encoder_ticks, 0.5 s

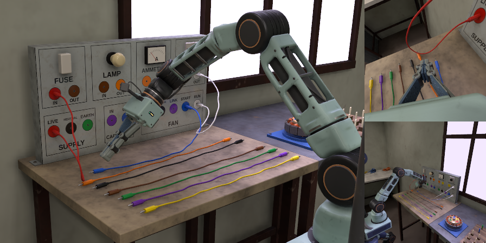R joints -5 37 -5 83 54 65 -108, 619 216 67, 9 70 -71, 99 -13 0, 0. Torso joints 219. Base. Camera -421 831 504, 74 -62 -28, -64 -77 2
1988,2470,1992,2994,2667,2783,821,0,219,0,0,2048

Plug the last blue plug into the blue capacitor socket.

1991,2479,1996,3002,2673,2770,808,0,220,0,0,2048
